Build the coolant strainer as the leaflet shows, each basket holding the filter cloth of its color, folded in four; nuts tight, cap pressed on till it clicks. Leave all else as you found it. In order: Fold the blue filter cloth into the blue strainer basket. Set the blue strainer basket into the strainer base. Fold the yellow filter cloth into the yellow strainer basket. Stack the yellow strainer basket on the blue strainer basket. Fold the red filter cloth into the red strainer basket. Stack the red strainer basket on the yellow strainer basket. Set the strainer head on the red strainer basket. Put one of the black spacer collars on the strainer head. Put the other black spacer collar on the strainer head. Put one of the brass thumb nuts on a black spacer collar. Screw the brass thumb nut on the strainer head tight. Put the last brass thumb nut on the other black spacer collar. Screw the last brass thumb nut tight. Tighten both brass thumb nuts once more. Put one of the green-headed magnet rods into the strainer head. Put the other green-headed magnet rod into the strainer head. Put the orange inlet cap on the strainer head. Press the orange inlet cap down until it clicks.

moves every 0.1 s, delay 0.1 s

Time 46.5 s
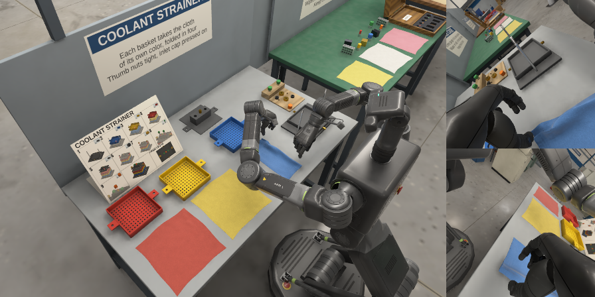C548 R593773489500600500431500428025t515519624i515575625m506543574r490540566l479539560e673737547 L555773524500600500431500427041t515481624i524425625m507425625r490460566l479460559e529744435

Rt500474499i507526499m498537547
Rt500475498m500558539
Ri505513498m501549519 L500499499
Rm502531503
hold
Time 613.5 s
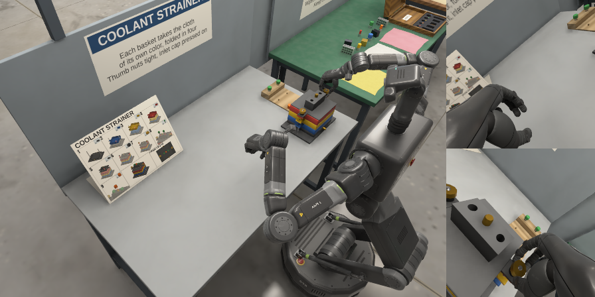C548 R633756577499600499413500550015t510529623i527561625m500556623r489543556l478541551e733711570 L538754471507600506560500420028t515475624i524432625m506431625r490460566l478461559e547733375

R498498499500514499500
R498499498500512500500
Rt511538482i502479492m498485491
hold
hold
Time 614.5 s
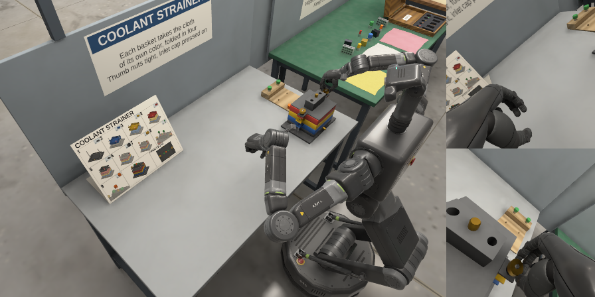C548 R633756578499600500425499566007t507534622i522564625m504549620r489543556l478541551e730710571 L539754472507600505560500420028t515475624i524432625m506431625r490460566l478461559e547733375

Rt501497500i499501500m499503501
Rt501497501i499501500m499504501
Rt503494501i500505499m498512502r500498502l500499502
R495499496t506494502i502505499m501518504r500499504l501497503
Rt506496502i502505500m504521505r500498507l501498505
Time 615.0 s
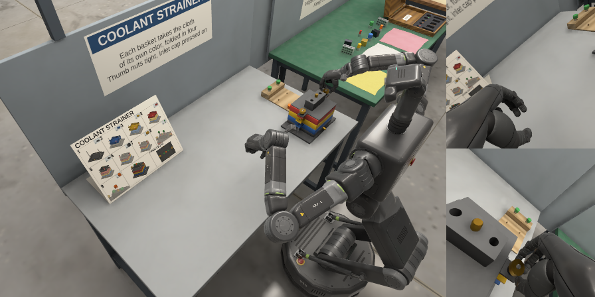C548 R633756578500600500424499566016t507529622i520568626m502552620r490543556l478541552e730710571 L539754471507600506560500420028t515475624i524432625m506431625r490460566l478461559e547733374

Rt505498501i503501500m506518504
Rt504500501i502498500m504504501r500500504
Rt504501500i501497500m501497500r500500502l500500502
Rr500500502
Rt502501500l500500502
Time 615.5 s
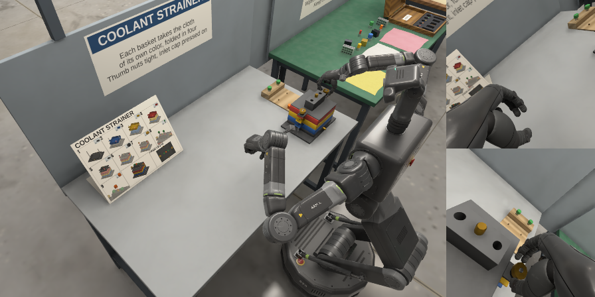C548 R632756577499600500424500565032t515524624i524570625m506572625r490541563l479539557e730709571 L538754471507600506561500420028t515475624i524432625m506431625r490460566l478461559e547733375

Rt500501500m500499500r500500502
Rl501500502
Rt499500500r500499501
hold
Rt500503500i500499500m500499500
R501500500t500512498i499494499m500495499r500500498l500501498
Rt501522494i499490498m500490497r500500497l500500497
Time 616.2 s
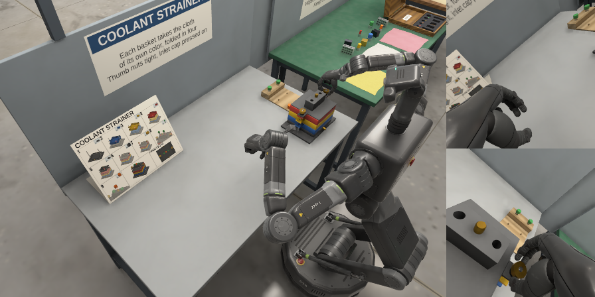C548 R632756577499600500424500565028t515525624i524569625m506568625r490540566l479539560e730709571 L538754471507600506560500420028t515475624i524432625m506431625r490460566l478461559e547733375

R500500501t502524492i499489497m500489496l501500497
Rt499498500i501502500m500501500r500500502l500500501
Rt499497501i501503501m500502501r500500502l500500502
Rt499497501i500504501
Ri500500501r500500501
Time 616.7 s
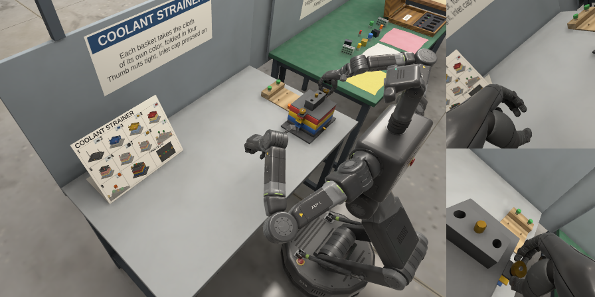C548 R632756577499600500424500565026t515526625i524567625m506567625r490540565l478539559e730710571 L538754471507600506560500420028t515475624i524432625m506431625r490460566l478461559e547733375

Rt500501500i500495500
Ri500494500
Ri500494500
Rt500504499i500499499m500499499
Rt501514497i499495498m500494498r500500499l501500499
Rt501519495i498492497m500492497r500500497l501500497
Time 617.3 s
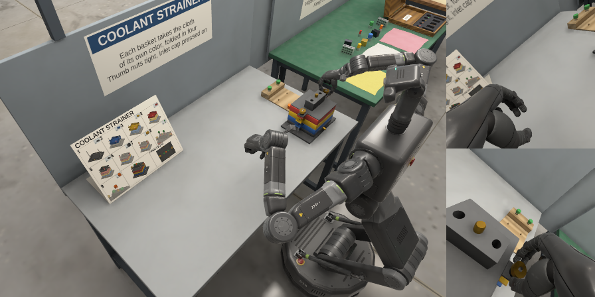C548 R632756577499600500424500565025t515525625i524563626m506568625r490540566l478539559e730710571 L538754471507600506560500420028t515475624i524432625m506431625r490460566l478461559e547733375

hold
Rt502520494i498490497m499493498r500500497
R500499501t502523493i498489497m499491497r500500497l501501497
Rt503526491i498487496m499490496
Rt503529489i498486495m500488495r500500497
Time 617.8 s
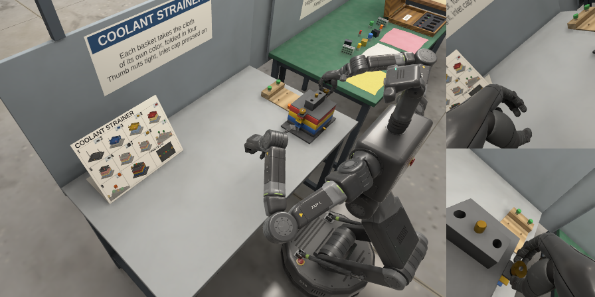C548 R632756577499600500424500565021t515528624i524563625m506565625r490540562l479539556e730710571 L538754471507600506560500420028t515475624i524432625m506431625r490460566l478461559e547733375

Rt504532487i498484494m500487494r500501497l500500498
Rt504533486i497483494m500486494l500500498
Ri497484494r500501497
Rl500501498
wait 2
R500499501500506500500r500501499l500501499
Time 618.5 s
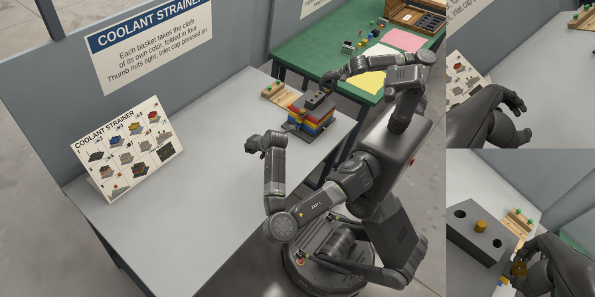C548 R632756577500600500424500564020t515529624i524562625m506565624r490541557l479541552e730710571 L538754471507600506560500420028t515475624i524432625m506431625r490460566l478461559e547733375

R500499501500511500500
R499499501500514500500e491490503
R500499501500513500500r499502499
R500499501500509500500
R500499502
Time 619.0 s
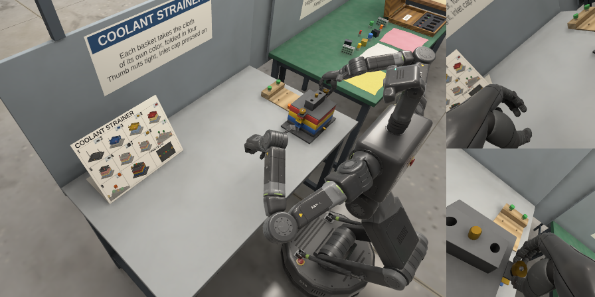C548 R632756576499600500434500576020t512529624i524562625m506565625r490542556l478542550e727707572 L538754471507600506560500420028t515475624i524432625m506431625r490460566l478461559e547734375

hold
Rt509532487m499485493
hold
R500499502500504500500
R501499502500509500500
R501499502500513500500t510533487
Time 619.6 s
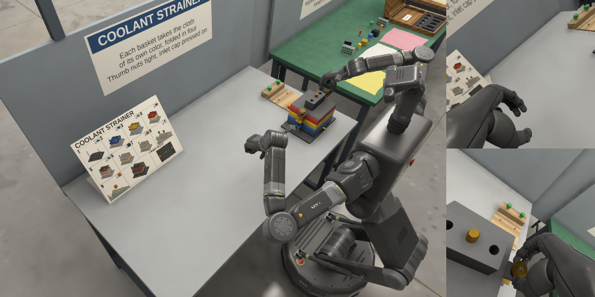C548 R632756576499600500438500578019t512529624i524562625m506565624r490543555l478542550e726706572 L538754471507600506560500420028t515475624i524432625m506431625r490460566l478461559e547734375

R501499502500515499500
R501499503500512499500
Rt513532487i496484494
Rt515533486
hold
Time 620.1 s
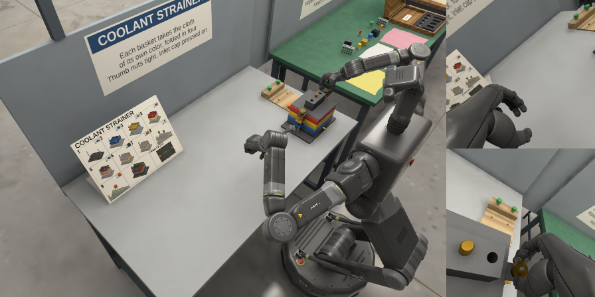C548 R632756576500600500452500588019t509529624i525561625m506565624r490543555l478542550e722703574 L538754471507600506560500420028t515475624i524432625m506431625r490460566l478461559e547734375

R502499503500502500500
Rt517533486
hold
R502499503500502500500
R502499503500507500500t518533485m499485493
R502499503500512500500e489490501
R501499502501515500500t519533486i496483493
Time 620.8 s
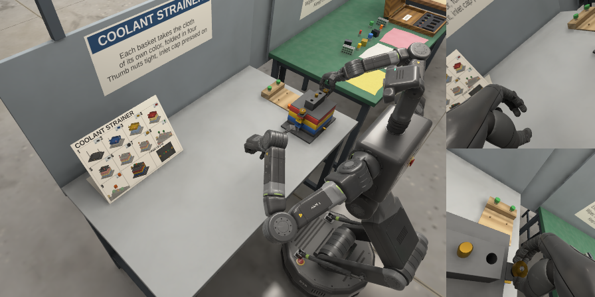C548 R632756576500600500456500590019t510529624i525562625m506564624r490543555l478542550e721703574 L538754471507600506560500420028t515475624i524432625m506431625r490460566l478461559e547734375

R500498502501515500500
R499498501500510500500i496481492m500488495
hold
hold
R498497501501507501500
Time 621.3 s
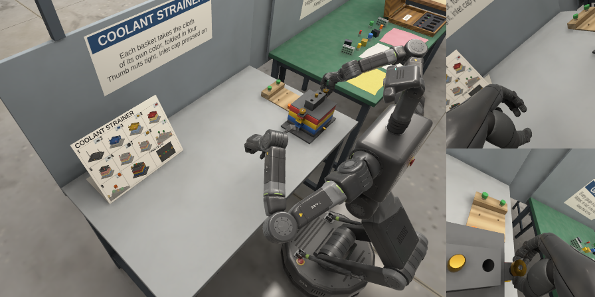C548 R633756577500600500470501595018t511530624i525562626m505563623r490543555l478542550e716700574 L538754471507600506560500420028t515475624i524432625m506431625r490460566l478461559e547734375

R497497501501512501500t519533485i495480491
R497498500500515501500
R497498500500515501500
hold
R496497501501505500500
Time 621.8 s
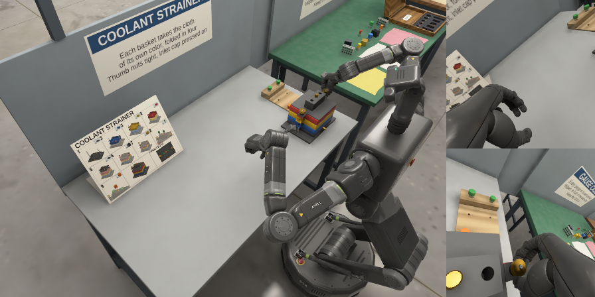C548 R633756577500600499487501599017t510530623i525563626m505562623r490543555l478542550e712698575 L538754471507600506560500420028t515475624i524432625m506431625r490460566l478461559e547733375

hold
R496497501501502501500i495478491m500490496
hold
hold
R495497501501507501500
R495497501501512501500
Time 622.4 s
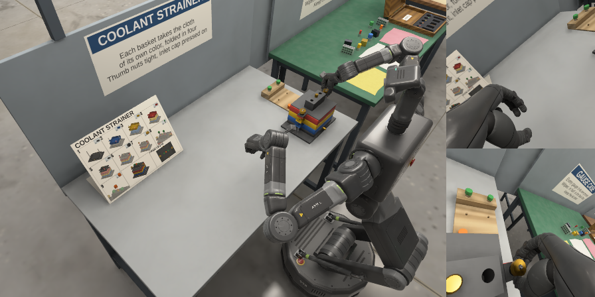C548 R633756577501600500489501599016t510530623i525563626m505561623r490543555l478542550e710697575 L538754471507600506560500420028t515475624i524432625m506431625r490460566l478461559e547733375

R495497500501515501500e482490500
R495497500500515501500e483490499
Ri495478490
R496496501501505501500
hold
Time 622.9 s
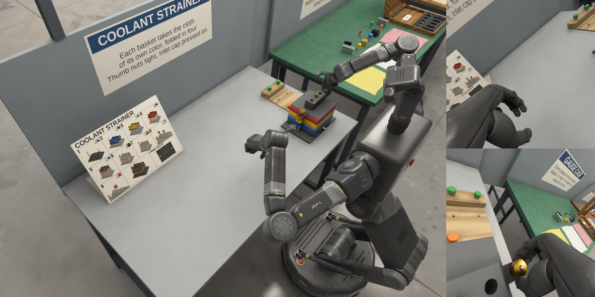C548 R633757577501600499507501600015t506531623i525562625m505562623r490543555l478542550e704694576 L538754471507600506560500420028t515475624i524432625m506431625r490460566l478461559e546734375

Ri496480491
hold
Rt513517496i497489496m500495498
Rt499500500i499500500m500499500
Rt500499500i499501500m500501500
R497497500t501498500i500502500m500501500
Rt503498500i500502500m500502500
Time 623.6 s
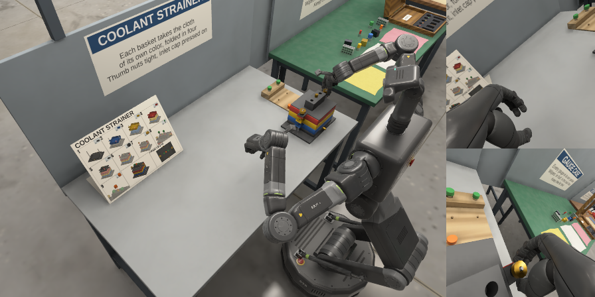C548 R632756577500600500508500600020t503529623i525564626m504563624r490543555l478542550e704694576 L538754471507600506560500420028t515475624i524432625m506431625r490460566l478461559e546734375

Rt503498500i500503500m500502500
Rt507496501i499505500m501506500r500498504l500499503
Rt510496501m501507500
Rt510497502m502507501r500498507l501498506
Rt505500501m501502501r500500504l500499503
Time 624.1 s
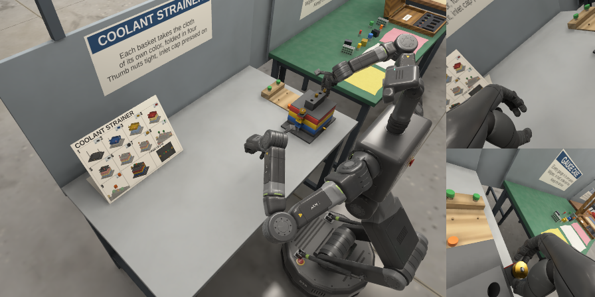C548 R632756577500600500509500600030t510524623i524569626m505570624r490542558l478541553e704694575 L538754471507600506560500420028t515475624i524432625m506431625r490460566l478461559e547734375

Rm501498501r500500503
Rm500496500r500500502l501499503
R500498500r500500502
R500495500m500499500r500500502
R500490500r500500502l500500502
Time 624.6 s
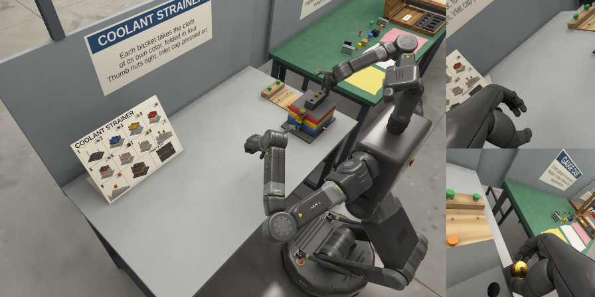C548 R632755577500600500509500600030t515524624i524569626m506569625r490541564l479539558e704694575 L538754471507600506560500420028t515475624i524432625m506431625r490460566l478461559e546734375

R501484500
R501484500r500499501
hold
hold
hold
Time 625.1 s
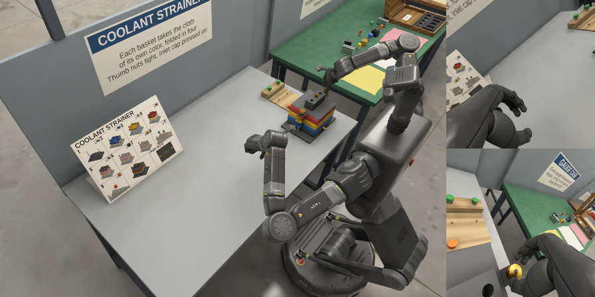C548 R632750577500600500509500600030t515524624i524569626m506569625r490540566l478539560e704692575 L538754471507600506560500420028t515475624i524432625m506431625r490460566l478461559e546734375

R500492499500496500500
R499483498500492500500
R498479496500490500500
R497481495500490500500
R496485494500489500500
R495489494500488500500
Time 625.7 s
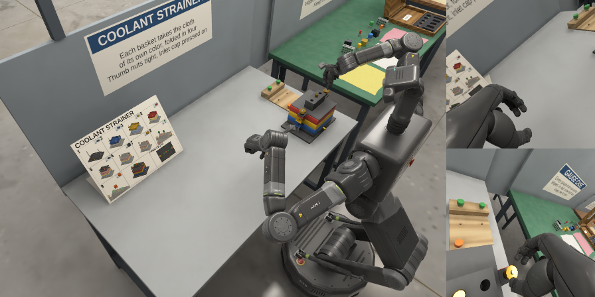C548 R631744575500600500497500600030t515524624i524569626m506569625r490540566l478539560e707691574 L538754471507600506560500420028t515475624i524432625m506431625r490460566l478461559e546734375

R494492492500488500500e504496498
R492493491500487500500
R489493488500486500500
R487494486500486500500
R485494484500485500500
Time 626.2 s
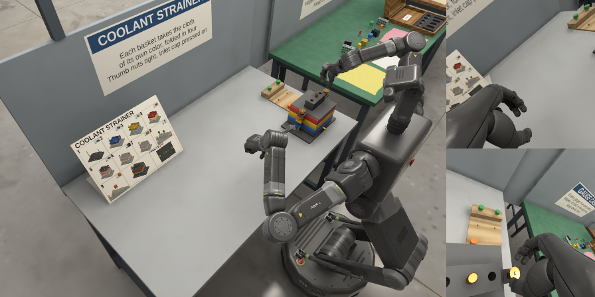C548 R627739571500600500475500597030t515524624i524569626m506569625r490540566l478539560e708689573 L538754471507600506560500420028t515475624i524432625m506431625r490460566l478461559e547734375

R484495483500485500500
R483495481499484500500
R483496480499483500500e492495499
R483497481500483501500e492495499
R483498481500483501500
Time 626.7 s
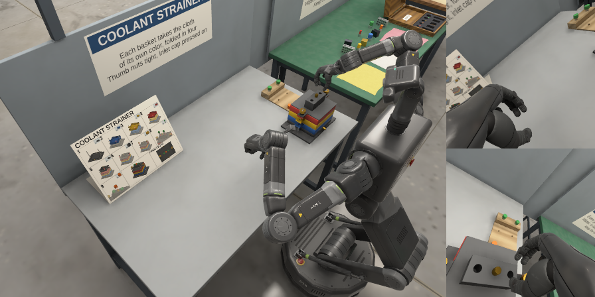C548 R619737562500600500451500587030t515524624i524569626m506569625r490540566l478539560e704688573 L538754471507600506560500420028t515475624i524432625m506431625r490460566l478461559e547734375

R483499482500483501500
R484500482500482500500
R484501483500482500500
R484502483499483500500
R484503484499484500500
